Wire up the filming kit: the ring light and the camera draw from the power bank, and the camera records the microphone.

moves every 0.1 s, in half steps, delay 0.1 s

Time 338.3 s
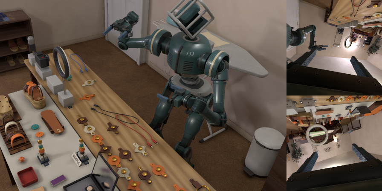C537 R460704666443528423580496440110e477752745 L539737576426508566434501425110e621783576

hold
L507506495495502497500
L519514488487504493500
L529520479478506487500
L538528473473508484500
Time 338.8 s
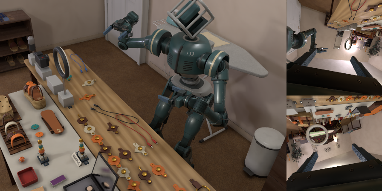C537 R460704666443528423580496440110e477752745 L542739574427515567432499427110e623782574

L543532468469508483500
L546532467467508483500
L543532468467510481500e546452467
L543532468467510481500e560440465
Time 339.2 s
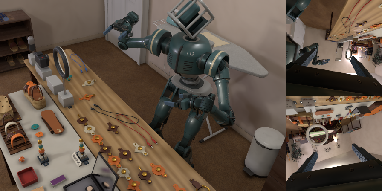C537 R460704666443528423580496440110e477752745 L551746567435540565427491433110e629774568

L546530467467508483500e563436470
L546530465467508483500e560436476
L544532464469510481500e553436480
L546530465469510481500e546436485
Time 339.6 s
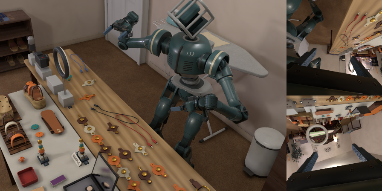C537 R460704666443528423580496440110e477752745 L561753559447564556420486441110e642761561

L546530465467508483500e542450494
L546530463467508483500e535454497
L546528463467508481500e531460498
L546528463467508481500e524470501
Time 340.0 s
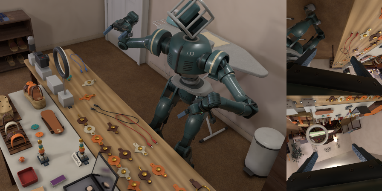C537 R460704666443528423580496440110e477752745 L572759551461582541414484451110e652749559

L545528462467510483500
L545526460467510483500
L547526461467508481500
L546526463469508481500
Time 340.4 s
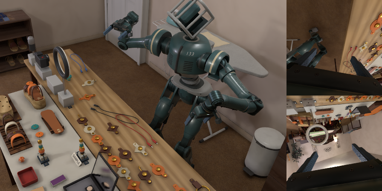C537 R460704666443528423580496440110e477752745 L582765543475595521409485461110e657743560

L547526461469508483500
L545526460467508483500
L545524460467510481500
L545522460469510481500
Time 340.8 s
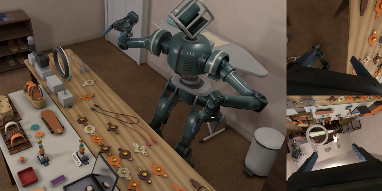C537 R460704666443528423580496440110e477752745 L593771534489599498405489471110e663740563

L545522460467508483500
L545522462467508483500
L542518466471508484500
L532514472476506487500
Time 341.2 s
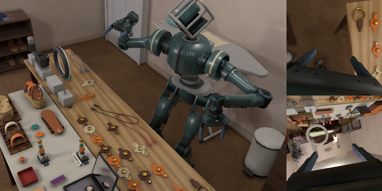C537 R460704666443528423580496440110e477752745 L603776526502597474402497480110e670736566

L520510482485504493500
hold
hold
hold
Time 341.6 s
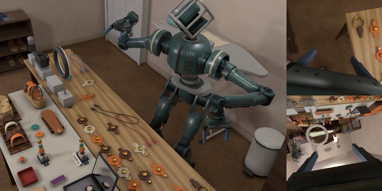C537 R460704666443528423580496440110e477752745 L607778522506594466402500483110e673733568

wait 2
B503504497
B508510491
B514516485
B518521480
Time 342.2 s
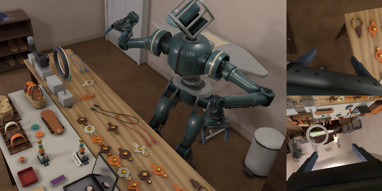C537 R461704665442528423579496439110e478752744 L605777520505594465401500484110e672733565

L500500498 B522526475
B525530472
B527532470
B529533469
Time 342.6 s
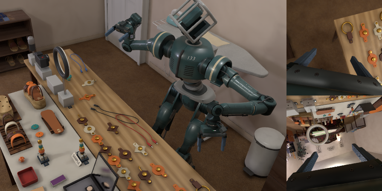C537 R463704660437528428574496433110e486752737 L596777504503594465400500491110e666733545

B529533468
B528531470
B525529472
B522526475
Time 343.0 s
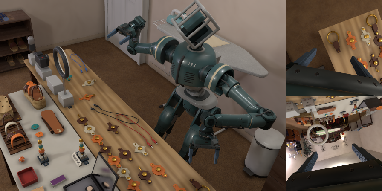C537 R465704652430528434568496426110e495752727 L582778485499594465400500501110e656733518

B518522479
B514516485
B509510490
hold
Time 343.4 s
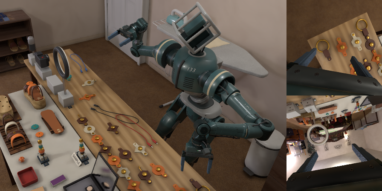C537 R466704647426528439563496422110e501752720 L572778472497594466400500507110e648733501

hold
hold
hold
hold
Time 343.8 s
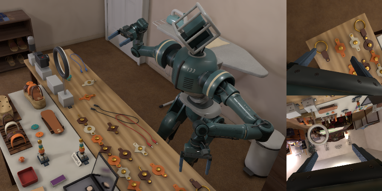C537 R466704648425528440562496422110e502752720 L571777472497594465400500508110e647733500

hold
hold
R486488489497494493460
R472476476495486485460
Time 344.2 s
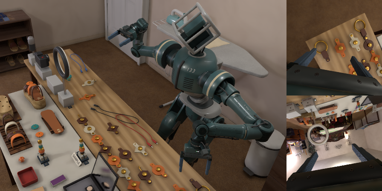C537 R466704647426529439563495422110e502752720 L571777472497594465400500508110e647733500

R458470465494482478460
R450466457493480476460
R448472455489480473460
R452482455490478471460
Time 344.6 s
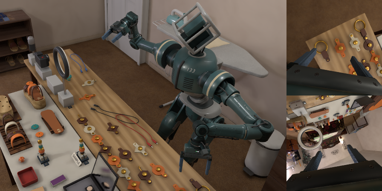C537 R456697639442537428571480432077e499738722 L571777472497594465400500508110e647733500

R460496457487476473460
R468510459487478475465
R473524462484478476500
R481532465480476479500
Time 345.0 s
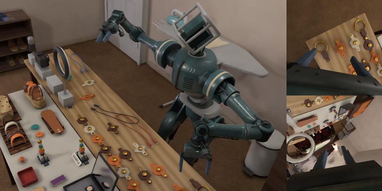C537 R448697629464540416575459448041e498724723 L571777472497594465400500508110e647733500

R488542469477478481500
R492552472475482481500
R493558474471488480500
R495564476469494481500
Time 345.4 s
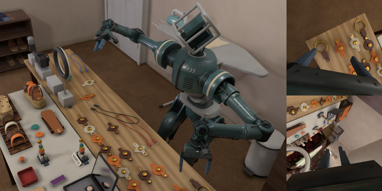C537 R445707622483528406573440469028e498727723 L571777472497594465400500508110e647733500

R497570477470498479500
R497574477472502478500e513562497
R499576473474508478500e519560498
R502578470474512476500
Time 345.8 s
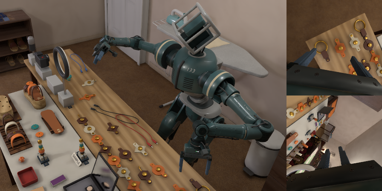C537 R444722617487508401562423485028e500740723 L571777472497594465400500508110e647733500

R505580464477514475500
R508580459479514475500
R518580451481514474500
R526578444484514470500
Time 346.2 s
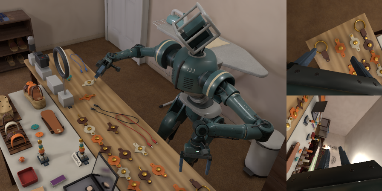C537 R446740608476494403544410495028e504754720 L571777472497594465400500508110e647733500

R533574439486514471500
R540572437488512471500
R546570436490512469500
R550568437494512468500
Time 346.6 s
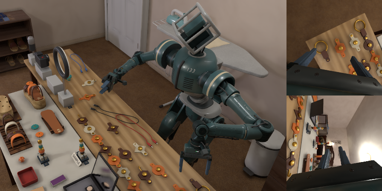C537 R454755594465490407522403502028e505765714 L571777472497594465400500508110e647733500

R553568441499512467500
R552568447503510466500
R546566454509510465500
R540562463513510466500
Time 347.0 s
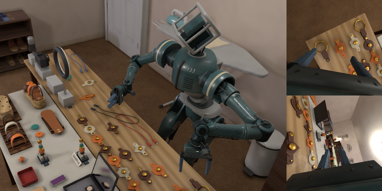C537 R466770581456500410496400502028e500768707 L571777472497594465400500508110e647733500

R537556467517510467500
R535550470519508467500
R537542469521506468500
R539536469521504470500
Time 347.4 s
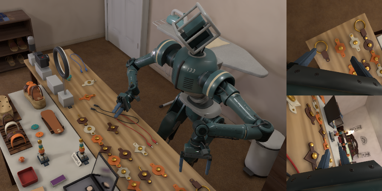C537 R474782574453523415471405490028e495770698 L571777472497594465400500508110e647733500

R539528467521502470500
R544522464521500470500
R549516461523498470500
R549510461524496470500
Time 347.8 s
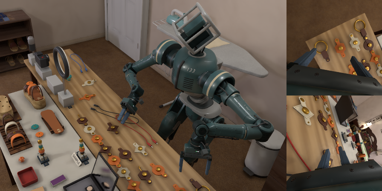C537 R484787566461547421450417475028e490773685 L571777472497594465400500508110e647733500

R551504461524496470500
R553502460524496470500
R553500460524496470500
R553496462524498472500
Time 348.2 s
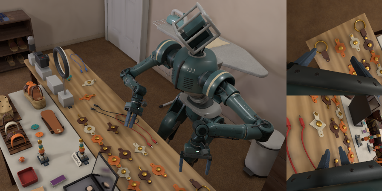C537 R495789558477568431435436459028e486773667 L571777472497594465400500508110e647733500

R552494464526500473500
R550494467526500473500
R547496469526500473500
R547496471526500473500
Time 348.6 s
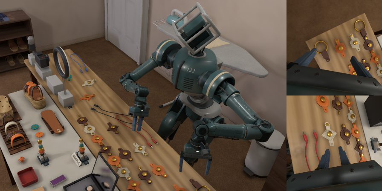C537 R507788550493584446425460447028e486771647 L571777472497594465400500508110e647733500

R548496473524500472500
R550496476524500472500
R549500479524500472500
R542508484523500476500
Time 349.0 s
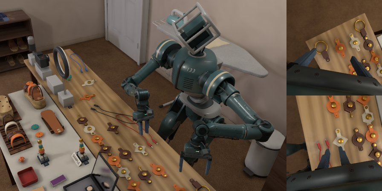C537 R518787545512593464420488442028e490769631 L571777472497594465400500508110e647733500

R526526491513500486500
R509542498
R500532502500500500500
hold
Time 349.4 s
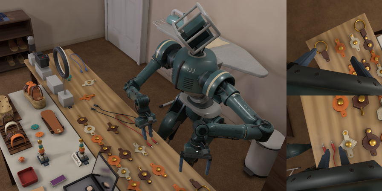C537 R522793543520594472419500441028e494770626 L571777472497594465400500508110e647733500

hold
R500500500
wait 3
R509524498500486500493
R517548497500476500500
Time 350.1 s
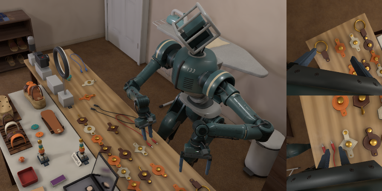C537 R522793543520594472419500441028e494770627 L571777472497594465400500508110e647733500

R513550498500482500500
R506540499
R502530500
R500518500
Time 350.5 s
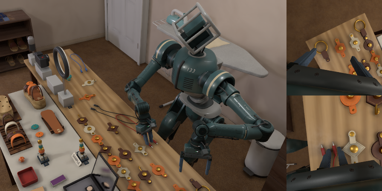C537 R525803543523594475427500432021e496773627 L571777472497594465400500508110e647733500

R500510500
hold
hold
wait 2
R500504500502500498479 L500500500500500500460
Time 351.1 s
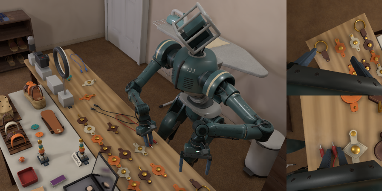C537 R525805542523594474427499432021e496774628 L571777472497594465400500508110e647733500

L500500500500500500460
L500500500500500500460
L500500500500500500460
R504504503500500500500 L500500500500500500460
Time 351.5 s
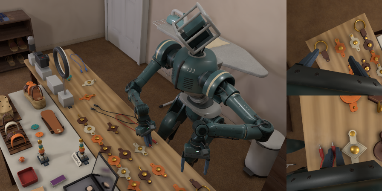C537 R524805542523594475427500432011e496773628 L571777472497594465400500508090e647733500

L500500500500500500460
L500500500500500500460
L500500500500500500465
hold
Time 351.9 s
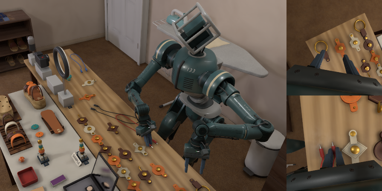C537 R525805542523594474427499432011e496773628 L571777472497594465400500508054e647733500

hold
hold
hold
R502490500 L488502508500498500500
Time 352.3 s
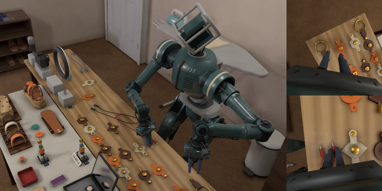C537 R525805542523594474427499432011e496773628 L571777472497594465400500508028e647733500

R502466500 L467506522498492500500
R495440505500502500500 L446510536496486499500
R485426515500506500500 L429514549496480499500
R471432533500516498500 L420516561495478497500e389552485
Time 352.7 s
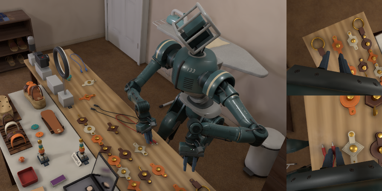C537 R524798543523594475427499432011e495771627 L564779476499593464400500502028e638741497

R452456553500528500500 L421516565495478497500e390522488
R441472568500536500500 L426514571494478499500e396502491
R436478575498538500500 L433516576494478499500e398498498
R434478574498538500500e469498581 L440516582496478499500e400484502
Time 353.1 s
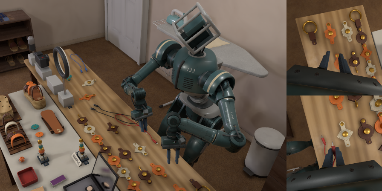C537 R515787554518594470415499448011e489770636 L547782491507592461401501485028e614747495

R433478576500538500500e462478586 L449518590496476499500e403468505
R433478576500536500500e466474585 L458518594494476499500e404462511
R433478576500536500500 L468516596496478499500e406464520
R433478576500538500500 L476516599496478499500e411470527
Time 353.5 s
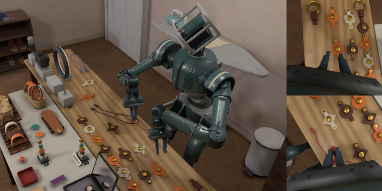C537 R500783571509593465403499474011e482767655 L535786510515590458405501468028e592742496

R436478575500538500500 L483516603496478499500e413478535
R433478576500538500500 L487516603496478499500e416482542
R433478578500536500500 L491516604496480499500e419474547
R433478578498536502500 L495514595498482500500e426472550
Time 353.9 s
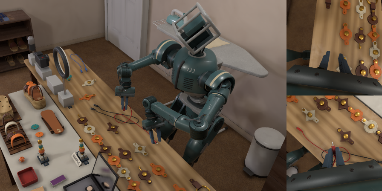C537 R485778587498593464400500503011e480764673 L531790532523588458412501453028e572736504

R433478576498538502500 L496512579498484500500e439472547
R433478576500538500500 L500508551498490500500e461478533
R435478579500538500500 L500502520500496500500e485488513
R435478579500538500500 L499500504e498494502
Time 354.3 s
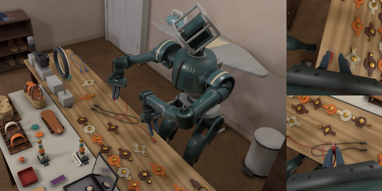C537 R470773605488593465405500532011e482758690 L530792549528586458418500443028e558730514

R433478578500538502500
R438480571500534502500
R451482559500528500500
R470488539500518500500
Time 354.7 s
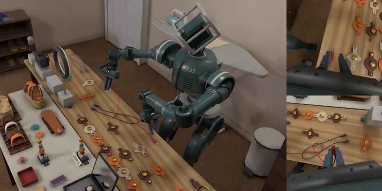C537 R455769621478593469418500557011e486750704 L530792550529587459418500443028e558730514

R486496518
hold
hold
hold
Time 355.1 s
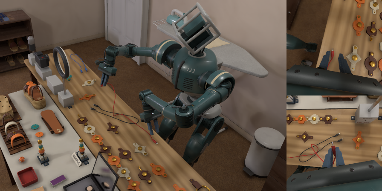C537 R451767626476593471423500563011e487748707 L530792550528587459418500443028e558730514

L499530504500486500500e492502509
L497558505500476498500e485496515
L497558505500482498500e482496519
L498546502e489506512
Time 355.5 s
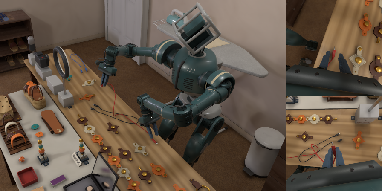C537 R451767626476593471423500563011e487748707 L529800550534586462425501434028e556729516

L498534500
L498522500
L500510502
hold
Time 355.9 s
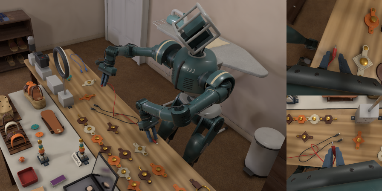C537 R451767626476593471423500563011e487748707 L529807551534586463426501433028e555731517

hold
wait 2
L500504498500498502500
L503506496
L503506496
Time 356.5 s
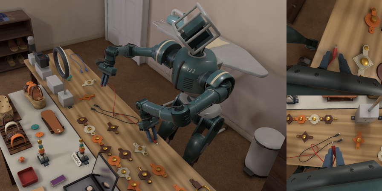C537 R451767626476593471423500563011e487748707 L529807551534586463426500433028e555732517

L500504498500500502500
hold
hold
hold
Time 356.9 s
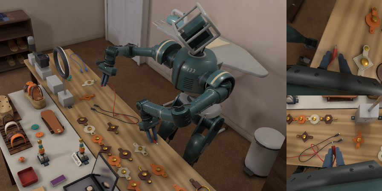C537 R451767626476593471422500563011e487748707 L529807551533587463426499433028e555732517

L502504498500500500472
hold
hold
hold
L497504493
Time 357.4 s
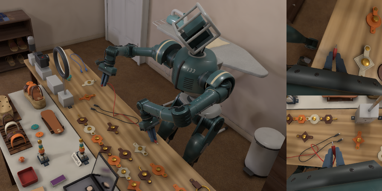C537 R451767626476593471423500563011e487748707 L530807551533587463426500433011e555732517

hold
R505494487 L499490496
R513482466 L500466498
R520474453 L500442498500502500500e499444496
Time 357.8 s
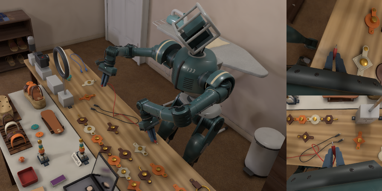C537 R452766624476593471423500563011e486748706 L529805550533587463426499433010e555731517

R522472451500502498500e469492453 L499428496502508498500e503430496
R516478462e474478468 L496432491502516498500
R508490483 L493450484502528498500
R503498496 L490464482504536499500
